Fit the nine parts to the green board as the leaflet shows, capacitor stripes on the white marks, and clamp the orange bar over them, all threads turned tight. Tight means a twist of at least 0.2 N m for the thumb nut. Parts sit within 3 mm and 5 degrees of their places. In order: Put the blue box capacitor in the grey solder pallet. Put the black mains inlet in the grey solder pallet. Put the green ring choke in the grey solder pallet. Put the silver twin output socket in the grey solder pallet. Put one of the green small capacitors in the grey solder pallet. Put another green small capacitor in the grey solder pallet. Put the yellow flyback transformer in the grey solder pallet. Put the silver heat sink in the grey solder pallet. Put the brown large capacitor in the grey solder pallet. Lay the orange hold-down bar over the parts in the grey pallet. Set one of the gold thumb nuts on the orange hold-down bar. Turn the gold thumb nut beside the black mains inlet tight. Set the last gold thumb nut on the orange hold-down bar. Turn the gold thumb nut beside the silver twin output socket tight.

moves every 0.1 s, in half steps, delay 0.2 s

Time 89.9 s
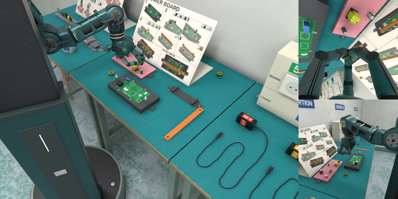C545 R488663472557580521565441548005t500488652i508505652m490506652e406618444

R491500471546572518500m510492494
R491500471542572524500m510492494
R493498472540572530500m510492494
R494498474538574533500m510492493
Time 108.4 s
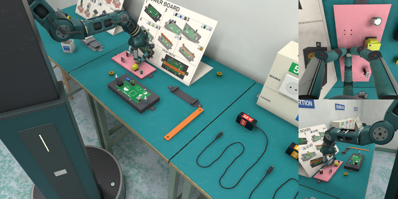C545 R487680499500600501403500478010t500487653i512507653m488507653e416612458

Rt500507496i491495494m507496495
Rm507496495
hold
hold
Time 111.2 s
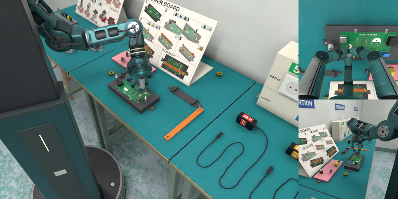C545 R490671436500600500476499597008t500488653i511506653m489506652e421612442

R500520500
R497514499
R500510500
R500510500
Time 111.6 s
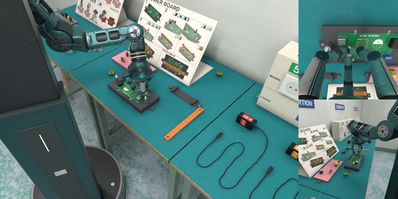C545 R490676436498600503475497597007t500488652i511506653m489506652e421612442

R500508500
R500508500
hold
hold
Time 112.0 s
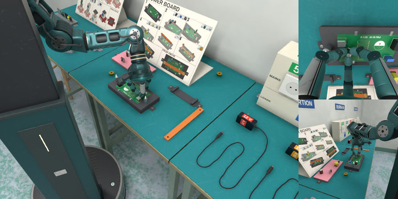C545 R490677436499600503475497597007t500488652i511506653m489506652e421612442

Ri492494496m507496496
Rt500503499i496497498m503498498
Rt500499500i501500500m499500500
hold
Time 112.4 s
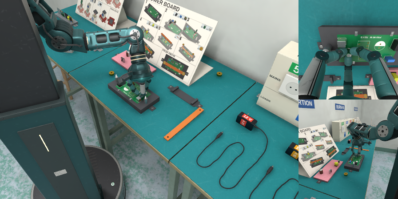C545 R490678436499600503475497597008t500488652i511507653m489506652e421612442

Rt500498500i501501500m499501500
Rt500498500i502501500m498501500
Rt500496500i504502500m496502500
Rt500495500m495503500
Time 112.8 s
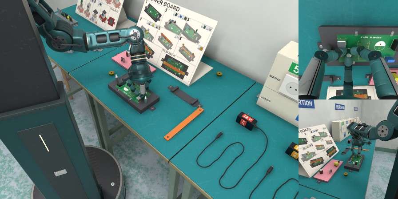C545 R490678436499600503475497597012t500486653i513508653m488507652e421612442

Rm497502500
hold
hold
hold
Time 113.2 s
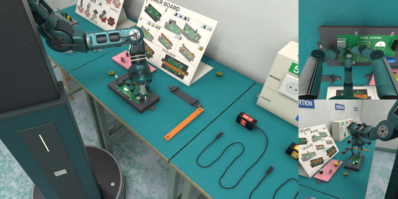C545 R490678436499600503475497597021t500481653i516509653m484509652e421612442

R500484500
R498466501501504497500
R497444508504526480500
R494432516507552463500
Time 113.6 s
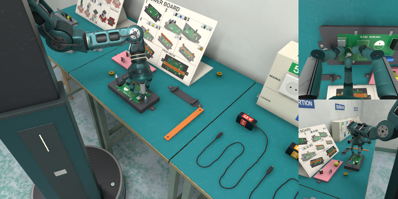C545 R490674437500600503476497597021t500481653i516509653m484509652e421613441

R494444525512568459500
R494468534518572463500
R497488541526572466500
R498498543534570469500
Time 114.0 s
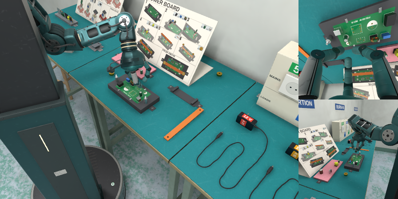C545 R490663442528596505518490598021t500481653i516509653m484509652e413616442

R499502545543570473500
R497502546546568476500
R498500547551564481500
R498500547556562487500
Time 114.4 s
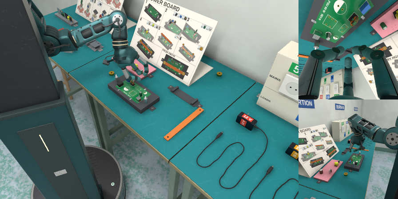C545 R490663451551585510557457570021t500481653i516509653m484509652e407618442

R501500548555562500500
R502500550555562514500
R504498551551564524500
R503500549548564531500
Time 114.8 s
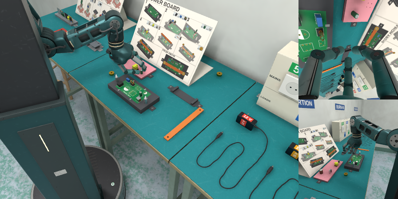C545 R490663462559579516577439518021t500481653i516509653m484509652e406618441

R504498547541564536500
R503500543535564541500
R505510538522562551500
R506522531508556558500
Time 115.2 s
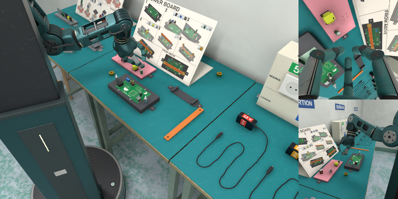C545 R490663472545588516585463463021t500481653i516509653m484509652e415615442

R508530521496544553500
R506536513491532542500
R503540507490524536500
R501534506492522530500
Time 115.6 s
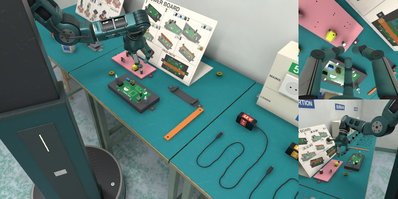C545 R490670477514599505575493435021t500481653i516509653m484509652e431606447

R499520503495514518500
hold
hold
R500502500
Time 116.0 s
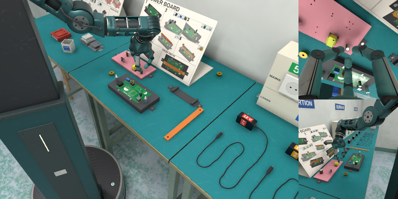C545 R490674477499600500568500427021t500481653i516509653m484509652e440598449

R499516503500498500500
R498528505
R499528503499498498500
R501522502
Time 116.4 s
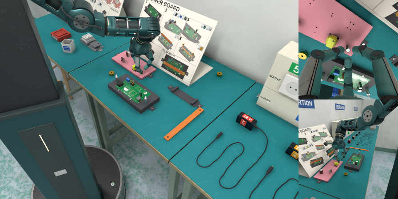C545 R490677478500600500569500428021t500481653i516509653m484509652e442597450

R500512500
hold
hold
hold
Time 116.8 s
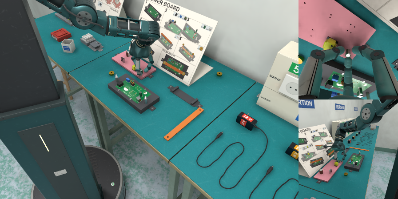C545 R490680478500600500569500428021t500481653i516509653m484509652e443596451

Rt500503500i497498500m502499501
Rt500505500i495497500m504498501
Rt500505500m504498500
Rt500505500i495497500m506497500
Rt500505500i495497500m506497500
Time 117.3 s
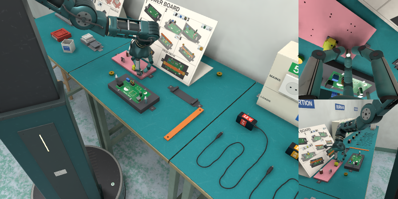C545 R490680478500600500569500428015t500485653i513508653m486508653e443596450

Rt500503500i497498500m503498500
Rt500503498i495497497m505497497
Rt500507496i490494494m509495494
Rt500509495i488493492m512493492
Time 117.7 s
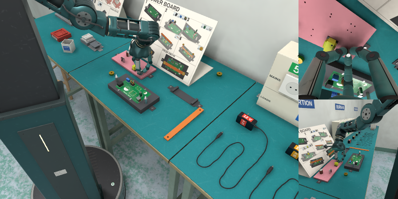C545 R490680478501600500569500428009t500487654i511506654m488507654e443596450

hold
hold
R500486500
R500470500
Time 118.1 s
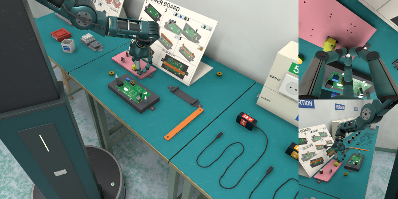C545 R490680478500600500569500428007t500488652i510506653m489506653e443596450

R501460497504506494500
R499454494508512485500
R497452493508516481500
R497452488511520477500
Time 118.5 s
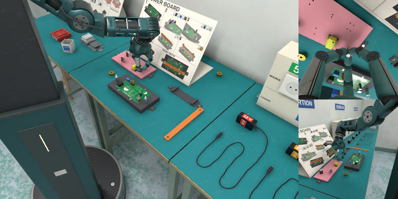C545 R490674478504600502567499426007t500488652i510506653m489506653e435603448

R499458474517534470500
R500466458525552464500
R502482444528564467500
R504494434528568476500
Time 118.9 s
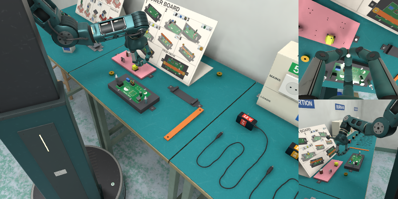C545 R490665474524597509551496414007t500488652i510506653m489506653e418614441

R507500426527572487500
R510502422526574499500
R512502426521574512500
R513500430517572523500
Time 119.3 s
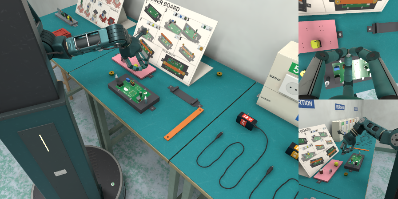C545 R492663460542590510503510401007t500488652i510506653m489506653e401619435

R511502435513568532500
R511510444510564540500
R510532460504558551500
R510548473501548553500
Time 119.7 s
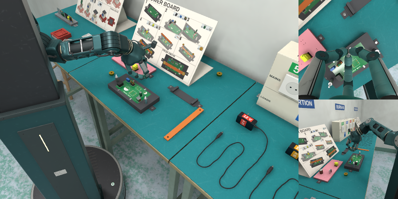C545 R494663445528596503452517414007t500488652i510506653m489506653e405618434

R506534488500528533500
R501512497
hold
hold
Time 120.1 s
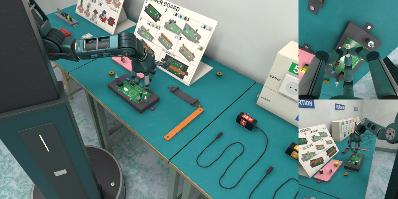C545 R495671440500600501427500432007t500488652i510506653m489506653e416615433

hold
R501502502
R504516503501498502500
R503528505502498504500
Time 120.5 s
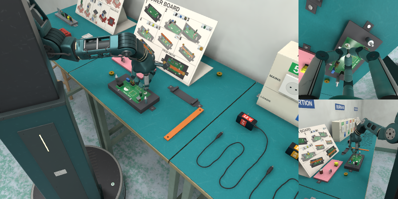C545 R494671440500600500427501432007t500488652i510506653m489506653e416615433

R502526504
R499518503
R500512500
R500510500
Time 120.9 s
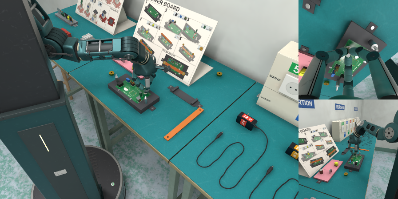C545 R495675441499600501428500431007t500488652i510506653m489506653e417614433

R500508500
R500508500
R500506500
hold
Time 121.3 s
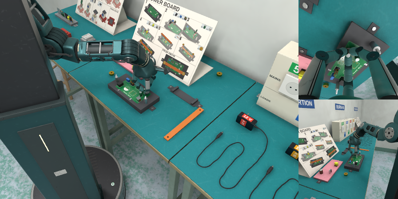C545 R495677441499600501428500431007t500488652i510506653m489506653e417614433

hold
Rt500504498i495497497m506496497
Rt500501500i499500500m501500500
Rt500499500i501500500m499500500
Rt500498500i501501500m499501500
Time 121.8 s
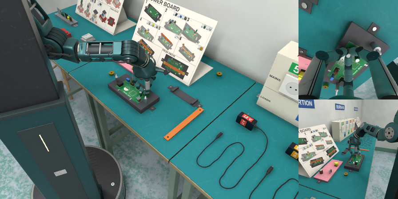C545 R495678441499600501428500431008t500488652i510506653m489506653e417614433

Rt500498500i502501500m498501500
R500502500t500497500i502501500m498501500
Rt500494500i506503500m495503500
hold
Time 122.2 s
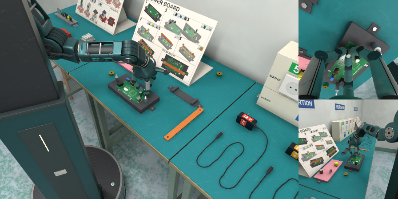C545 R495678441499600501428500431012t500486653i512507653m487508653e417614433

Rm497502500
hold
hold
hold
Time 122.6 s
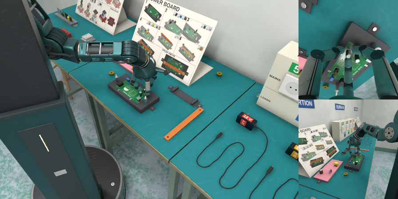C545 R495678441499600501428500431023t500480653i518510653m482510653e417614433

R500484500t500495500i504502500m496502500
R498466501500498496500t500494500
R495440509501488478500
R486426522501476455500t500498500
R477442549500462445500
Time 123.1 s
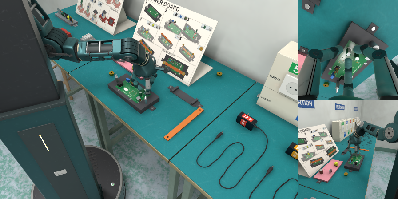C545 R495673441502600501429502430031t500476653i521512653m479512653e413616433

R470470572499452445500
R468492588496446460500
R472500595493444475500
R475500596489444492500
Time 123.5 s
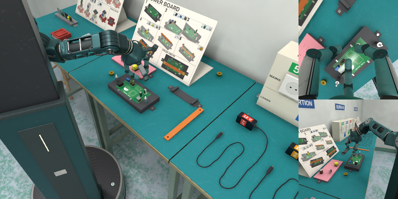C545 R491663453537593507457524413033t500475653i521512653m479512653e395620435

R475500596486446507500
R476504593481446525500
R478512585477446540500
R487536561475458545500
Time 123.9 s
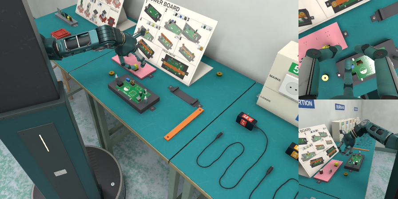C545 R485663473536593513495516401033t500475653i521512653m479512653e401619439

R496560537475468545500
R498554519482480533500
R499522507494492516500
R497504499500498504500
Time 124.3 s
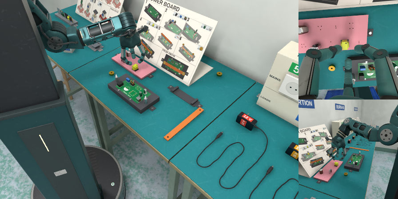C545 R482672484503600501522501402033t500475653i521512653m479512653e422611447

hold
hold
R499510503
R498526505499500498500
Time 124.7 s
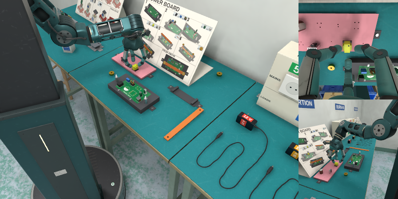C545 R481674484499600500524500403033t500475653i521512653m479512653e423611448

R497530504
R498524501
R500514500
R500506500
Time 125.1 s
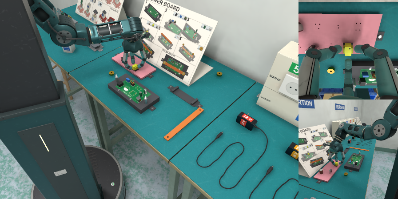C545 R481678485500600500524500403033t500475653i521512653m479512653e423611448

hold
hold
Rt500504500i496498500m504498500
Rt500505500i495497500m506497500
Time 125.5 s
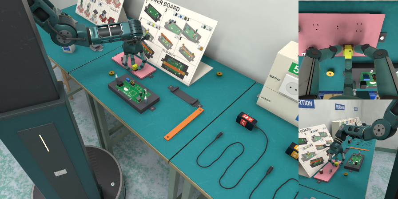C545 R481680485500600500524500403033t500475653i521512653m479512653e423611448

Rt500505500i495497500
Rt500501500i499499499m506497499
Rm506497499
Rm505497500
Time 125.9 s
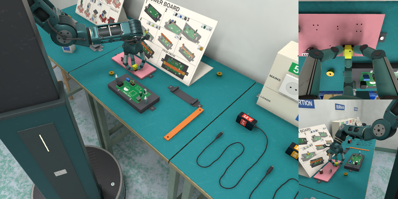C545 R481680485500600500524500403024t500478653i519511654m484509653e423611448

Rm504497500
Rt500504498i495497498m503498498
Rt500508497i491495496m506497496
Rt500511496i487492494m509495494
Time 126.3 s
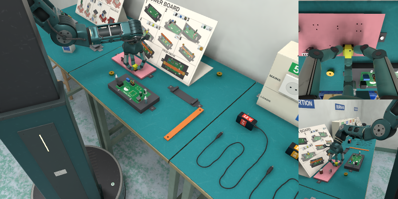C545 R481680485500600500524500403022t500478653i519511653m488507653e423611448

Rt500510496i488493494
hold
hold
R500486500i489493495
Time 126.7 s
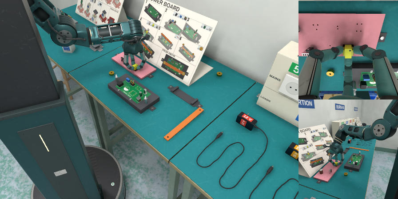C545 R481680485500600500524500403019t500479652i518510652m489506652e423611448

R499468498503496496500
R498440492507474481500
R497422484512450464500
R495434476510434455500
